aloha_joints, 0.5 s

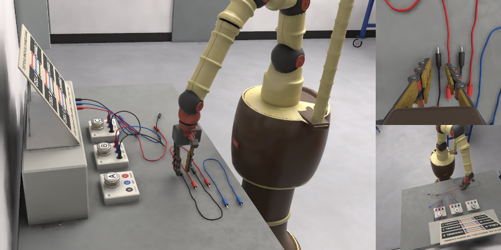R joints -23 8 59 83 -9 32 118, 491 173 861, 0 -9 -100, -100 -5 0, 28. Torso joints 277. Base. Camera 922 1387 1736, -30 -83 -48, -95 30 8
[-0.405, 0.147, 1.026, 1.451, -0.162, 0.550, 2.065, 0.21, 0.277, 0.000, 0.000, 0.000]

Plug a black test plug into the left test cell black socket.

[-0.403, 0.150, 1.025, 1.447, -0.163, 0.550, 2.064, 0.18, 0.277, 0.000, 0.000, 0.000]
